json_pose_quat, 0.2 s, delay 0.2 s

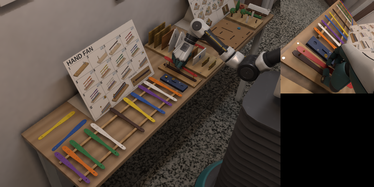R 536 -96 831, 11 0 -99, 3 100 1, 2, tips 18 33 106, 18 57 108, 7 44 70, -9 40 63, -22 40 57. Base. Camera -3 984 1866, 41 -56 -72, -81 -59 0
{"arm": {"position": [0.536, -0.096, 0.831], "rotation": [0.055, 0.017, 0.998, 0.002], "gripper": 0.002, "thumb": [0.018, 0.033, 0.106], "index": [0.018, 0.057, 0.108], "middle": [0.007, 0.044, 0.070], "ring": [-0.009, 0.040, 0.063], "little": [-0.022, 0.040, 0.057]}, "base": [0.000, 0.000, 0.000]}

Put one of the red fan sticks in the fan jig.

{"arm": {"position": [0.536, -0.095, 0.828], "rotation": [0.051, 0.017, 0.999, 0.001], "gripper": 0.000, "index": [0.019, 0.055, 0.107], "middle": [0.006, 0.043, 0.070], "little": [-0.021, 0.040, 0.057]}}
